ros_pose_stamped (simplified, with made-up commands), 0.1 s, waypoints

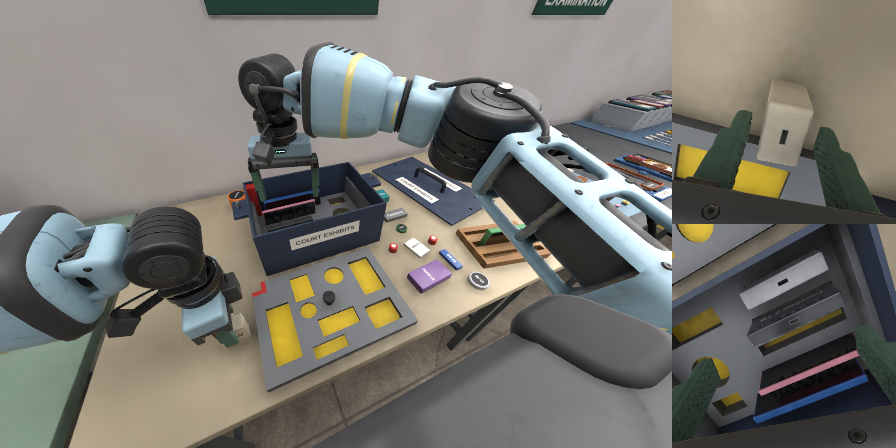R 608 -97 1024, 0 0 -100, 25 97 0, 104. L 423 78 910, 0 0 -100, 100 7 0, 49. Base. Head -23 43. Camera 193 -32 1310, 67 -29 -68, -39 -92 0
right_pose: {position: {x: 0.6081, y: -0.0966, z: 1.0239}, orientation: {x: 0.129, y: 0.992, z: -0.001, w: 0.002}}
right_gripper: {position: 0.1037}
left_pose: {position: {x: 0.4227, y: 0.0776, z: 0.9097}, orientation: {x: 0.682, y: 0.731, z: 0.001, w: 0.002}}
left_gripper: {position: 0.0485}
base: {forward: 0.0000, left: 0.0000, turn_left: 0.000}
head: {pan: -0.401, tilt: 0.751}

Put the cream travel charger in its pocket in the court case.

right_pose: {position: {x: 0.6085, y: -0.0967, z: 1.0243}, orientation: {x: 0.130, y: 0.991, z: -0.001, w: 0.001}}
left_pose: {position: {x: 0.4226, y: 0.0780, z: 0.9060}, orientation: {x: 0.684, y: 0.730, z: 0.001, w: 0.002}}
base: {forward: 0.0000, left: -0.0003, turn_left: 0.000}
head: {pan: -0.398, tilt: 0.750}
